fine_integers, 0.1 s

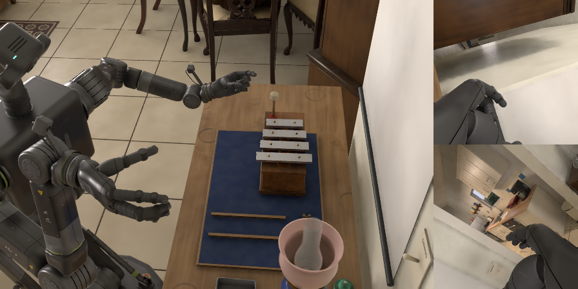R 541 -139 630, 74 67 2, 67 -74 -7, 96, tips 15 -12 123, 21 106 124, 4 106 125, -13 107 122, -28 104 102. L 326 639 262, 85 -27 45, -30 -95 0, 40, tips 15 -9 124, 15 -84 125, 6 -44 74, -10 -40 66, -21 -39 60. Base. Camera 932 -575 1233, -38 62 -68, 87 48 -5
54066,-13862,62962,-17797,-6064,-17596,9600,1494,-1203,12306,2111,10566,12424,395,10634,12532,-1255,10670,12162,-2815,10437,10222,32552,63877,26207,14979,-2390,24495,3974,1475,-927,12421,1479,-8423,12547,646,-4380,7417,-972,-4003,6615,-2105,-3891,5977,0,0,0

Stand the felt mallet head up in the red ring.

54076,-13838,62975,-17824,-6072,-17579,9600,1492,-1200,12307,2112,10562,12425,393,10631,12533,-1256,10666,12164,-2816,10434,10224,30200,63106,27811,14906,-2425,24519,3983,1530,-950,12416,1482,-8444,12548,646,-4381,7428,-975,-4011,6616,-2083,-3880,5981,-2,1,4
